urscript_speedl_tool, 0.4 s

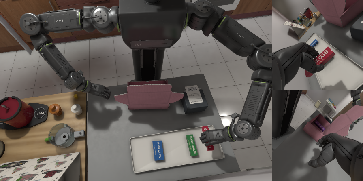R -237 865 438, 0 100 0, 100 0 1, 58, tips 13 4 104, 17 74 105, 3 74 105, -11 75 102, -23 77 91. L 306 863 187, 1 100 0, 100 -1 0, 24, tips 13 -21 104, 18 -57 105, 3 -57 105, -11 -56 102, -24 -54 92. Base. Camera 982, -4 88 47, 100 5 0

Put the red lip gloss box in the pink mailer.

speedl(in_tool([-0.005, 0.001, 0.001, 0.00, 0.00, 0.00]), a=5) # right
rq_move(73) # right
set_thumb([0.000, 0.000, 0.000]) # right
set_index([0.000, 0.000, 0.000]) # right
set_middle([0.000, 0.000, 0.000]) # right
set_ring([0.000, 0.000, 0.000]) # right
set_little([0.000, 0.000, 0.000]) # right
speedl(in_tool([-0.005, 0.000, 0.003, 0.00, 0.01, 0.00]), a=5) # left
rq_move(228) # left
set_thumb([0.000, 0.000, 0.000]) # left
set_index([0.000, 0.000, 0.000]) # left
set_middle([0.000, 0.000, 0.000]) # left
set_ring([0.000, 0.000, 0.000]) # left
set_little([0.000, 0.000, 0.000]) # left
set_base([-0.032, -0.002, 0.000])
